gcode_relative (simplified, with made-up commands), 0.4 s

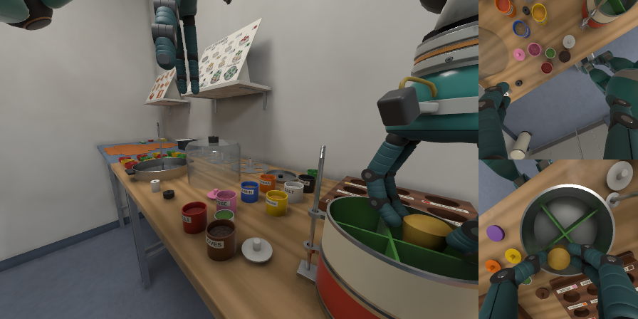R 418 35 121, -3 -5 -100, 42 90 -6, 31, tips 0 -25 145, 12 22 146, -12 24 146. L 290 307 286, -1 1 -100, -57 -82 0, 126, tips 0 82 142, 12 -81 143, -12 -81 142. Base. Head 46 14. Camera 173 67 228, 68 70 -25, 72 -70 0

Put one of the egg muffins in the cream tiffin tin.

T1 G91 G1 X0.4 Y0.0 Z-2.1 A0.0 B0.0 C0.0 S32.9
T1 M100 (thumb) 0.0 -3.9 0.6
T1 M100 (index) 0.0 2.2 0.0
T1 M100 (middle) 0.0 5.4 0.9
